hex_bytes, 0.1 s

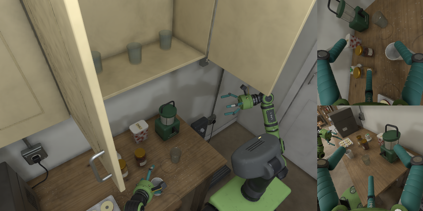R 362 807 836, -97 21 -8, -15 -31 94, 102. L -30 941 489, 29 46 84, 79 38 -48, 102. Camera 1166, 0 69 72, 100 0 0

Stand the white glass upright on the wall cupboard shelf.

8008008008008008000007768698957FC7E082A000
